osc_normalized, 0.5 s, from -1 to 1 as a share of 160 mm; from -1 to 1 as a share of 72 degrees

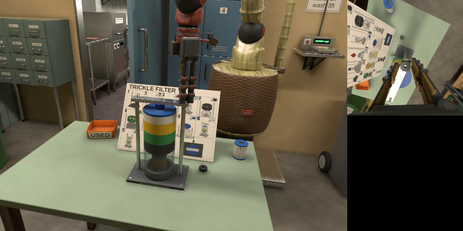R 599 -325 328, -1 0 -100, 96 28 -1, 40. Camera 1337 -331 572, -92 -3 -40, -5 100 4

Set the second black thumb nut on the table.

[0.007, 0.006, -0.001, -0.003, -0.003, -0.817, 0.40]
